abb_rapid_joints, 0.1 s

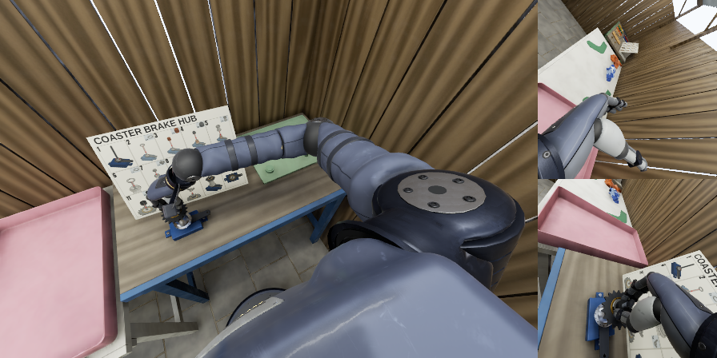R joints 61 28 -80 105 46 -57 29, 500 23 985, 3 3 -100, 65 76 4, 15, tips 24 30 124, 21 63 126, 5 57 124, -10 44 56, -22 42 51. L joints 28 16 25 143 -5 -95 114, 477 443 1339, 100 1 7, -2 -92 40, 96, tips 15 12 123, 21 -106 124, 4 -106 125, -13 -107 122, -28 -104 102. Torso joints 817. Base. Head -36 55. Camera 110 -44 1518, 47 -34 -82, -59 -80 0
T_ROB_R: MoveAbsJ [60.8,28.1,-80.0,104.6,45.8,-57.0,29.4], vmax, fine, tool0;
T_ROB_R: g_MoveTo 14.8;
T_ROB_R: Set_thumb [24.5,30.4,124.1];
T_ROB_R: Set_index [21.0,63.3,126.1];
T_ROB_R: Set_middle [4.9,57.3,124.1];
T_ROB_R: Set_ring [-10.1,43.5,55.7];
T_ROB_R: Set_little [-22.2,42.2,50.6];
T_ROB_L: MoveAbsJ [27.7,15.9,24.6,142.7,-5.3,-95.1,113.6], vmax, fine, tool0;
T_ROB_L: g_MoveTo 96.0;
T_ROB_L: Set_thumb [15.0,12.0,123.1];
T_ROB_L: Set_index [21.1,-105.7,124.2];
T_ROB_L: Set_middle [4.0,-106.2,125.3];
T_ROB_L: Set_ring [-12.6,-106.9,121.5];
T_ROB_L: Set_little [-28.2,-104.4,102.2];
Set_torso [817.3];
Set_base [0.0,0.0,0.0];
Set_head [-36.4,54.6];

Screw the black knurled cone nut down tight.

T_ROB_R: MoveAbsJ [63.2,28.9,-81.7,101.7,57.5,-51.4,13.6], vmax, fine, tool0;
T_ROB_R: g_MoveTo 1.0;
T_ROB_R: Set_thumb [26.7,32.1,123.0];
T_ROB_R: Set_index [20.3,65.5,126.1];
T_ROB_R: Set_middle [2.2,55.2,123.1];
T_ROB_R: Set_ring [-10.4,43.3,55.9];
T_ROB_R: Set_little [-21.5,41.3,51.0];
T_ROB_L: MoveAbsJ [27.7,15.9,24.6,142.8,-5.3,-95.2,113.6], vmax, fine, tool0;
Set_head [-36.3,54.6];
